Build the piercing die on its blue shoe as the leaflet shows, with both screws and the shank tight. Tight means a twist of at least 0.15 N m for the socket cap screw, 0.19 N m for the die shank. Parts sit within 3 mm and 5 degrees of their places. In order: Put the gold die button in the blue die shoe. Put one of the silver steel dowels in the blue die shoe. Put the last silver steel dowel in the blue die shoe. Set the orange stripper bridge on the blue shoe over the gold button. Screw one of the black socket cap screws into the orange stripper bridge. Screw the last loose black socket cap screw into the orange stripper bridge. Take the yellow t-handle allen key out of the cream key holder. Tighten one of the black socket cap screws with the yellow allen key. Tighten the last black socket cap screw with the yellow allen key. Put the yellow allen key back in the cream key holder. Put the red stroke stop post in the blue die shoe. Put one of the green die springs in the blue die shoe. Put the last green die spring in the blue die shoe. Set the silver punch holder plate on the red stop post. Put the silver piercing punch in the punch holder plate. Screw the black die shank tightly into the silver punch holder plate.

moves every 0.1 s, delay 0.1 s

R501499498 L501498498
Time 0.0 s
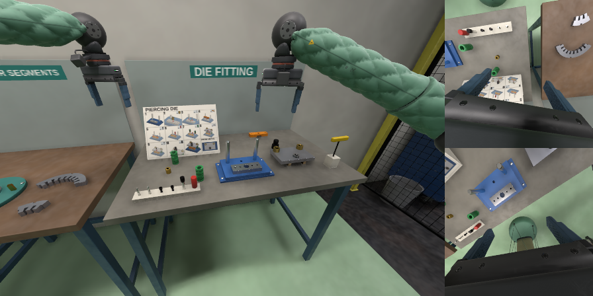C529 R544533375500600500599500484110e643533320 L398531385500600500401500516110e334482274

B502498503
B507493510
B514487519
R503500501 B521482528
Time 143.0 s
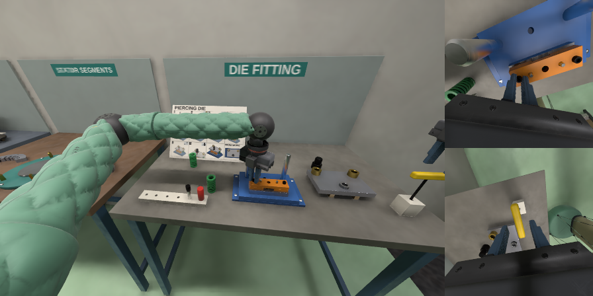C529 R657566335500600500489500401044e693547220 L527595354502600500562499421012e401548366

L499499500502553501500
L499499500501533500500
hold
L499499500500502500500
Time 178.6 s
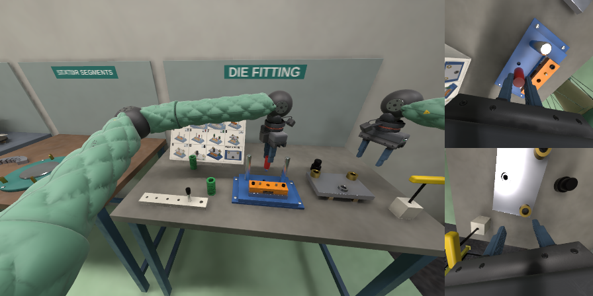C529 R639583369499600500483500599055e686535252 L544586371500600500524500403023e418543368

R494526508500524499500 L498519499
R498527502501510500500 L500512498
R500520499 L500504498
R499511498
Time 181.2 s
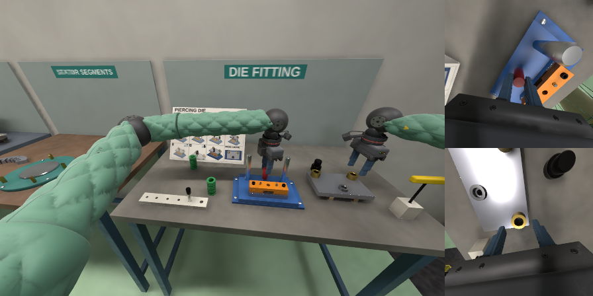C529 R638595372500600500505500600055e686538254 L543596371500600500524500403023e418549369

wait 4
L499501499
L499505499e505505501
L499506499e504505501
L499504500e504505501
L499502500e503505500
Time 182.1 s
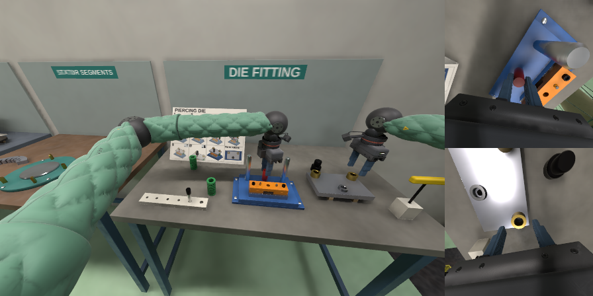C529 R638596372500600500505500600055e686538254 L543599371500600500524500403023e418551369

Re498502507 Le503504500
hold
L499498499
L498500499500500500515
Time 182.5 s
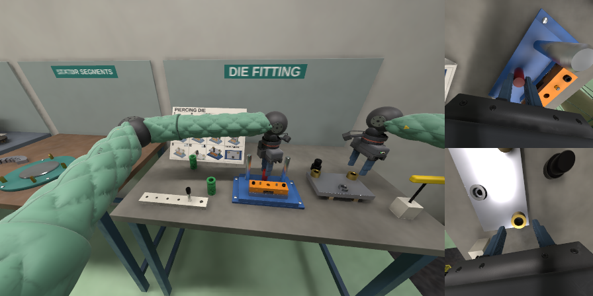C529 R638595372500600500505500600055e686538254 L543599371500600500524500403023e417550369

L499499499500501500513
R499498499
L499498499500500500500
hold
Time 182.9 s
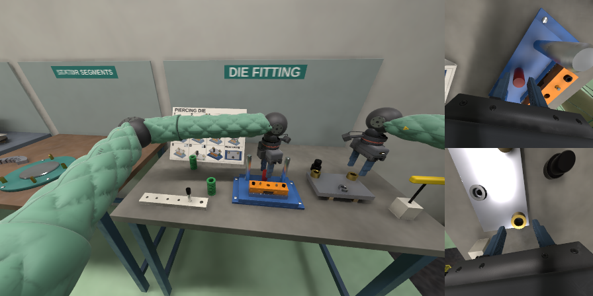C529 R638596372500600500505500600055e686538254 L543599371500600500523500403036e418551369

hold
hold
L499492499
L499483499
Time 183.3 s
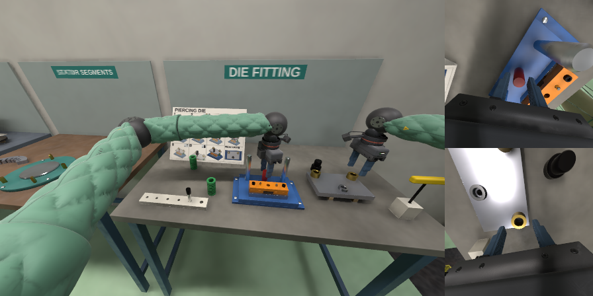C529 R638596372500600500505500600055e686538254 L543599371500600500523500403036e418551369

L499469499
L498457499e505480499
L496448498e503474498
L491446497500499500500e499475497
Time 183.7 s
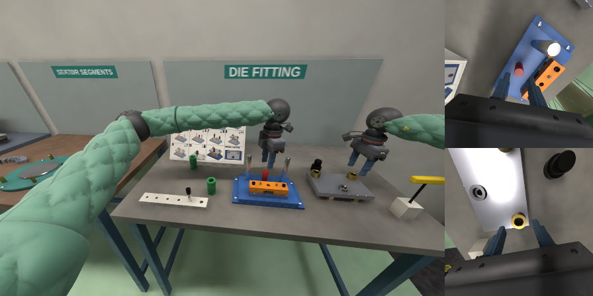C529 R638595372500600500505500600055e686537254 L543585371500600500523500403036e418544368

L475457495500498500500e484483495
L459474493500496500520e467494493
L448494491500495500500e456504491
L446509490500496500500e452510489
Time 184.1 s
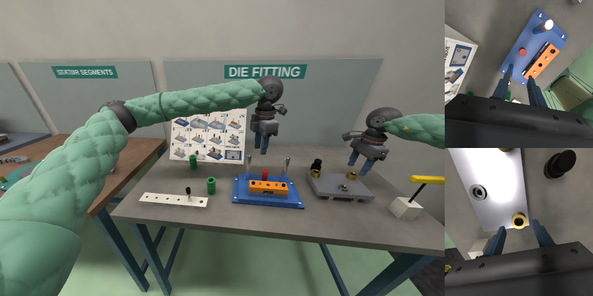C529 R638595372500600500505500600055e686538254 L531570369500600500527500404044e409536366

L445518490500496500500e451516487
L447519490500495500500e452517485
L447518489500495500500e452515482
L446519489499495501500
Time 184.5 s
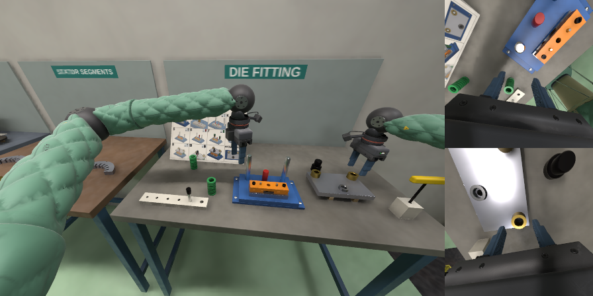C529 R639595372500600500505500600055e687538254 L509578365501600501534500406056e388540359

L449518490499496501500
L453518491500496500500
L468521494
L482524496e484513491
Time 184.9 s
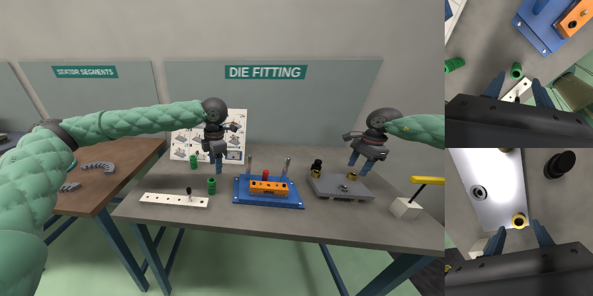C529 R639595372500600500505500600055e687538254 L488587361501600500540500408056e364548348

L493519498500499501500
L498512499
L499505499500500500500
hold
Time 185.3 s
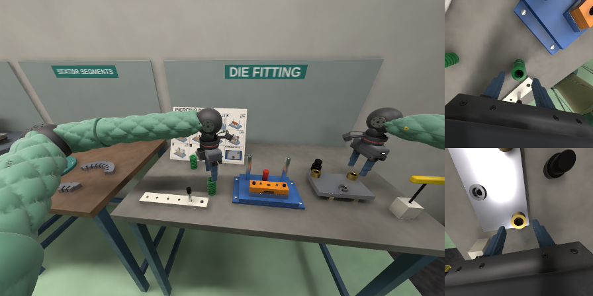C529 R639596372500600500505500600055e687538254 L487593361500600500540500408056e362550347

hold
hold
hold
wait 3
L500503499
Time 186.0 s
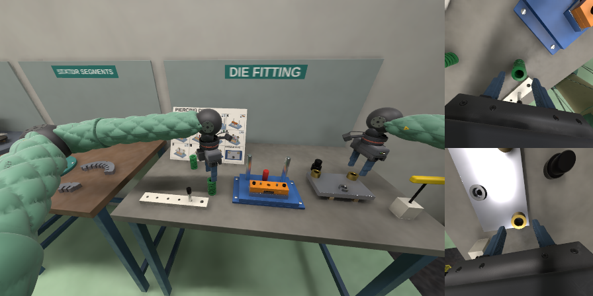C529 R639595372500600500505500600055e687538254 L487593361500600500540500408056e362550347

L500507499
L500513499
L499516499
L499516499
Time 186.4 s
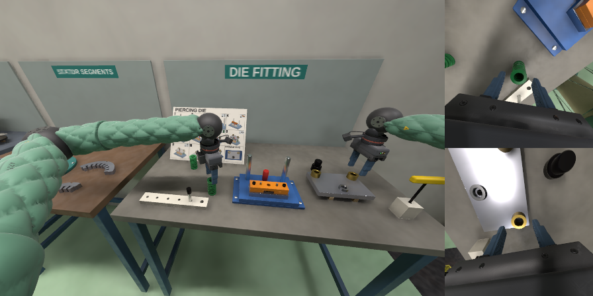C529 R639595372500600500505500600055e687538254 L487599361500600500540500408056e362553347

L499512499
L499508499
L499504500
hold
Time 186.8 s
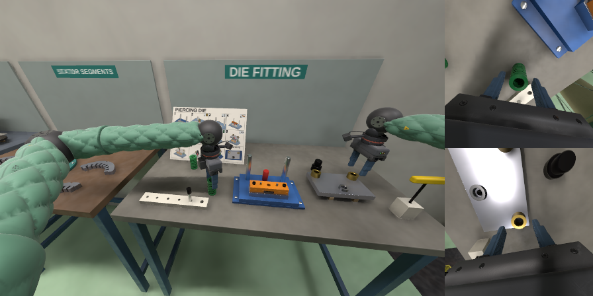C529 R639595372500600500505500600055e687538254 L487603361500600500540500408056e362555347

hold
L499499499500500500460
L499499499500500500460
L499499499500500500460
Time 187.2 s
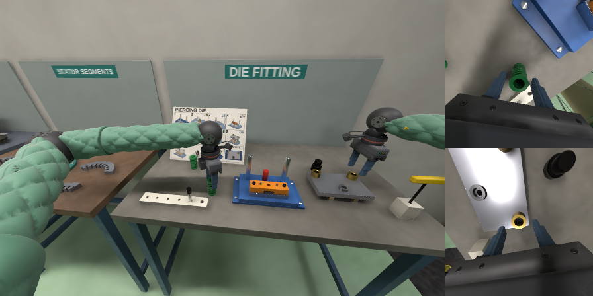C529 R639595372500600500505500600055e687538254 L487603361500600500540500408042e362555347

L499499499500500499464
hold
L499499499500500500500
hold
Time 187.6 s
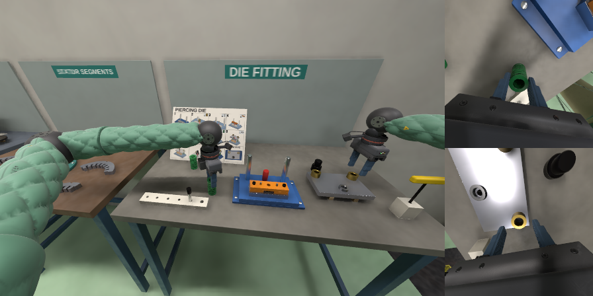C529 R639595372500600500505500600055e687538254 L487603361500600500540500408036e362556347

hold
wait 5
L499493499
L502486497
L514478493
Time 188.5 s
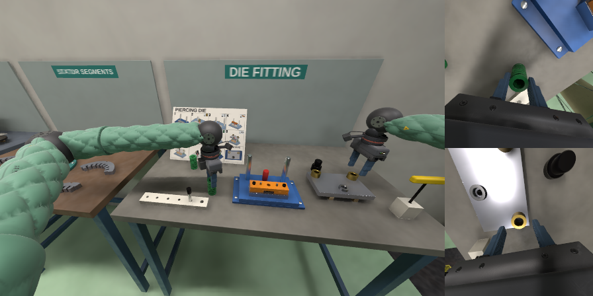C529 R639595372500600500505500600055e687538254 L487603361500600500540500408036e362555347

L526472487e530486518
L537469483e538481522
L542470480e544482523
L544472481e548487523
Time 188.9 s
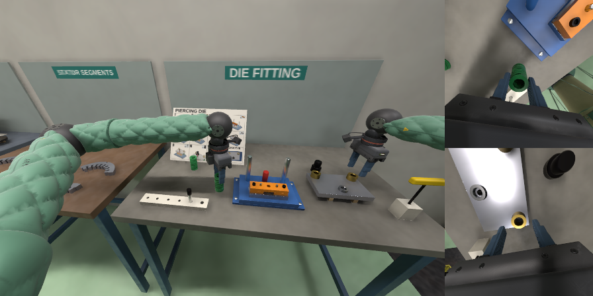C529 R639596372500600500505500600055e687538254 L497593356500600500540500408036e372549353

L544469484e550484521
L545470488e552483519
L545470495e551482515
L546469503e551483513
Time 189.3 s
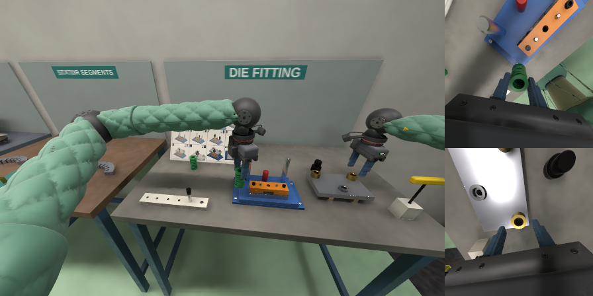C529 R639596372500600500505500600055e687538254 L519580350499600500540500408036e398539363

L546471509e550486511
L546472515e549487509
L544474520e547489507
L542474523e546490505
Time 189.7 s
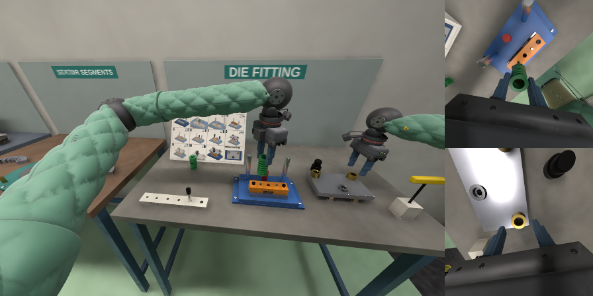C529 R638596372500600500505500600055e686538254 L538568355499600500540500408036e417531366

L541474524e545490503
L539475524e544490501
L536479522e542491500
L525493515
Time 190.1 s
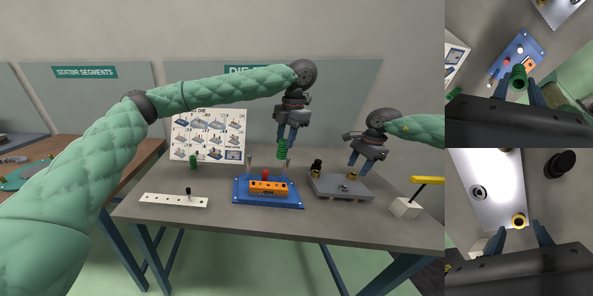C529 R638596372500600500505500600055e686538254 L554559364499600499540500408036e430527367

L515508509
L505513505
L500510501
L498504499
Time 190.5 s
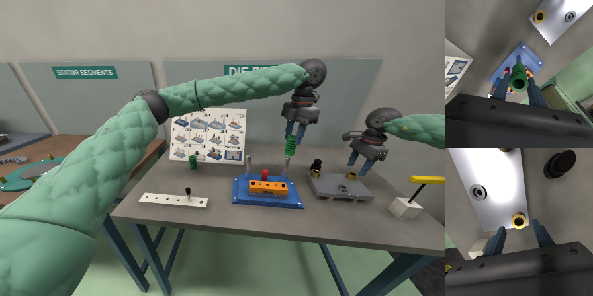C529 R638596372500600500505500600055e686538254 L562561369500600500540500408036e438528367

hold
hold
hold
hold
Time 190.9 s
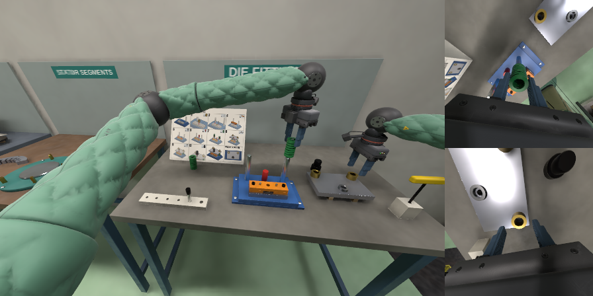C529 R638596372500600500505500600055e686538254 L562562369500600500540500408036e438529367

hold
hold
L498502498
L498505498
L498507499
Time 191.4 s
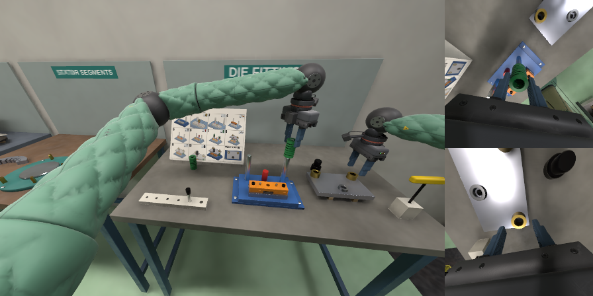C529 R638596372500600500505500600055e686538254 L562563369500600500540500408036e438529368

L499505499
L499503499
hold
hold
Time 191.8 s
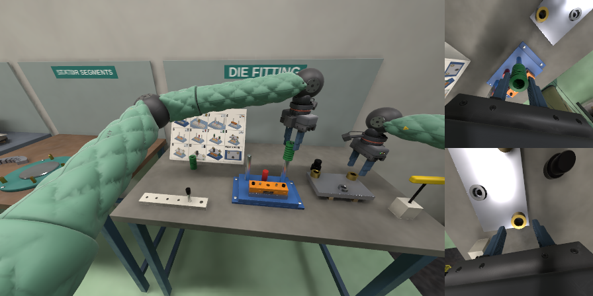C529 R638596372500600500505500600055e686538254 L562566369500600500540500408036e437531368

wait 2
L499503499
L499511499e503507501
L498521499
L498528499
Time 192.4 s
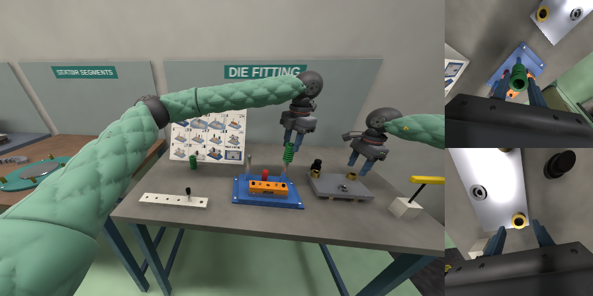C529 R638596372500600500505500600055e686538254 L562569369500600500540500408036e437532368

L499535499
L499535499e503521503
L499532499
L498529499
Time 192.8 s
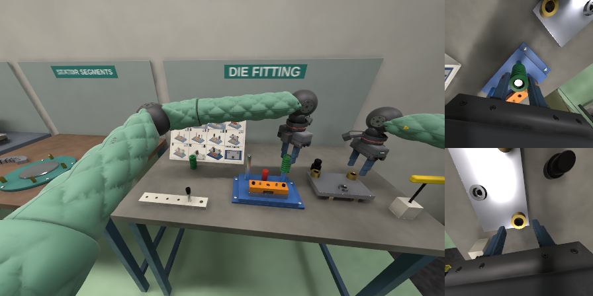C529 R638595372500600500505500600055e686537254 L562584369500600500540500408036e436540369

L498523499
L499517499
L499511499
L499506499
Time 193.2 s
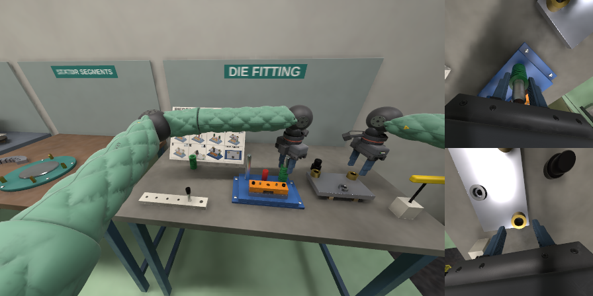C529 R638595372500600500505500600055e686537254 L562594369500600500540500408036e436545370

hold
hold
L499499499500500500514
L499499500500500500512
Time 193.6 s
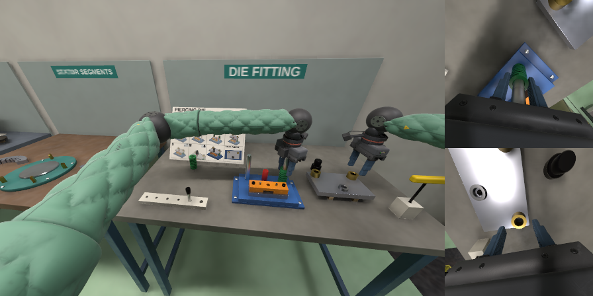C529 R638595372500600500505500600055e686537254 L562596369500600500540500408036e436546370

hold
L499499499
hold
hold
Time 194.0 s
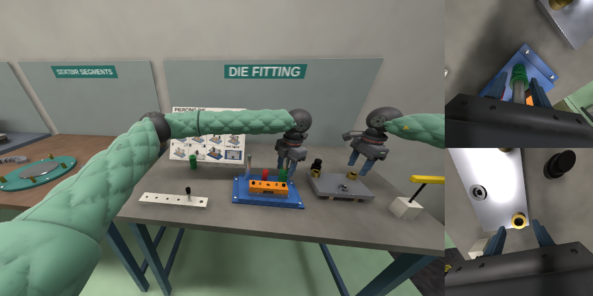C529 R638595372500600500505500600055e686537254 L562596369500600500540500408048e436546370

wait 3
L498492499
L498483499
L499468499e505486499
L499456499e506479498
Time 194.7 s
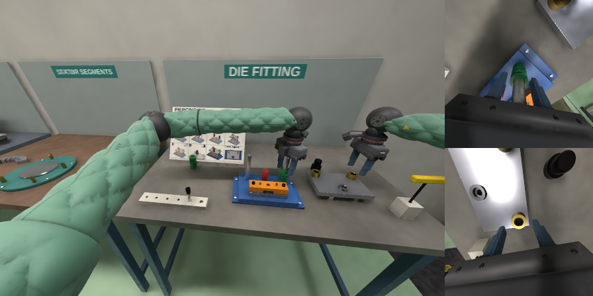C529 R638595372500600500505500600055e686537254 L562593369500600500540500408048e436545370

L498446499e506475497
L494445501500499500500e503475496
L481453506500498500500
L465464511500497500508
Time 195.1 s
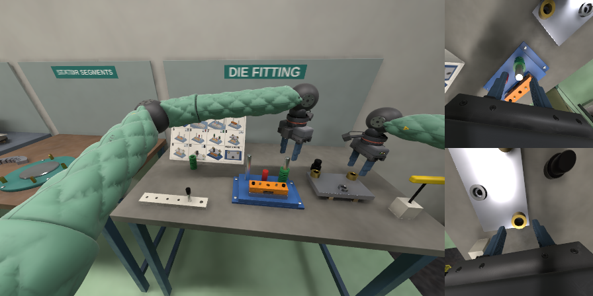C529 R638595372500600500505500600055e686538254 L560570370500600500541500409048e433532368

L452485515500496500500
L449502517500495500500e458509498
L446512518500494500500e454512496
L447514517500495500500e455512494
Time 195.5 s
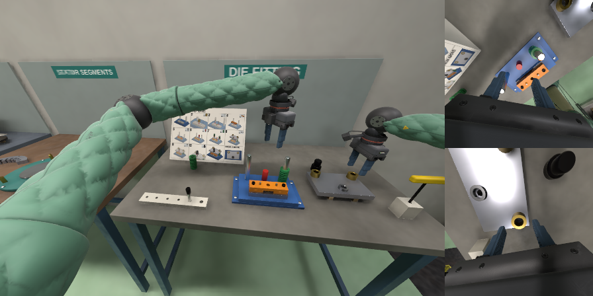C529 R638595372500600500505500600055e686538254 L544566375500600500546500411056e419532367

L448515517500495500500e457516493
L448513517500495500500e457515491
L446514517500495500500e456516489
L446515518500495500500e459516488
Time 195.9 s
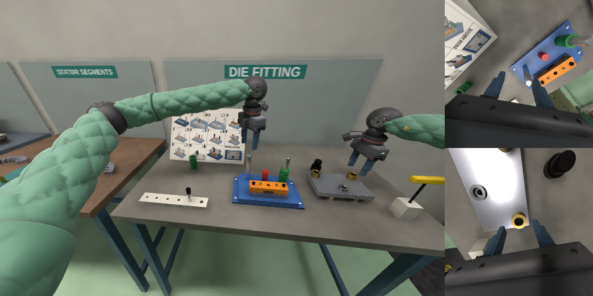C529 R638595372500600500505500600055e686538254 L519573384500600501553500415056e393538361

L448514517500495500500e462515487
L447514517499495501500e461514485
L448514517500495501500e463513484
L447514518500495500500e465513483
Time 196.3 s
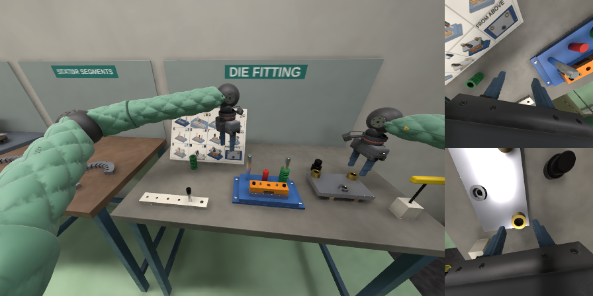C529 R639595372500600500505500600055e687538254 L500579390500600500558500419056e380542356

L446514517500495500500e466514482
L447514517500495500500e469513482
L450513516500495500500e473512483
L453513516500495500500e475509483
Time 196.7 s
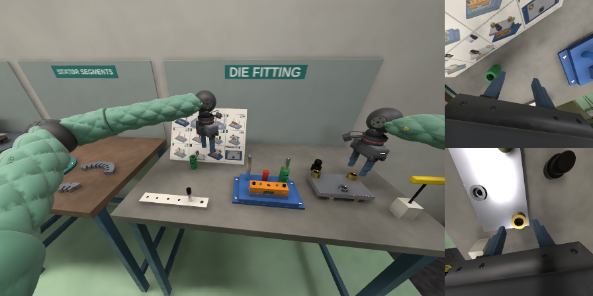C529 R639596372500600500505500600055e687538254 L478586398500600500564500423056e363547347

L462512513500496500500
L471510509500497500500
L483509504
L493509501
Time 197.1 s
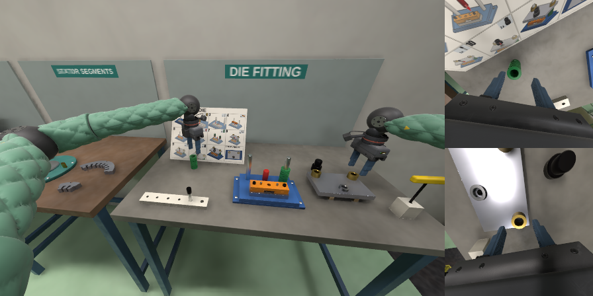C529 R639595372500600500505500600055e687538254 L462591404501600499569499427056e354549340

L499505499
hold
hold
L499499499
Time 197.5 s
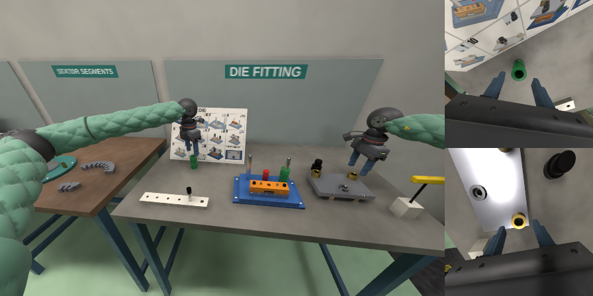C529 R639595372500600500505500600055e687538254 L460593404500600500569500428056e352551339

hold
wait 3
L499502499
L499507499
L499512500
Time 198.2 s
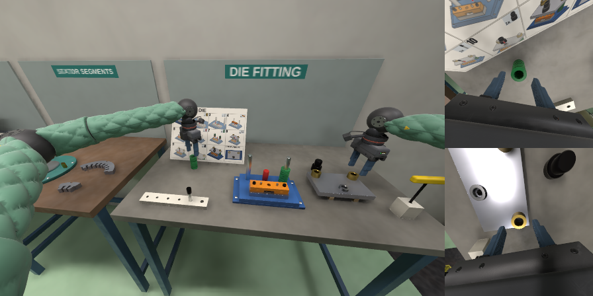C529 R639595372500600500505500600055e687538254 L460595404500600500569499428056e352552339

L500515500501500500500
L499515499
L499513499
L499507499
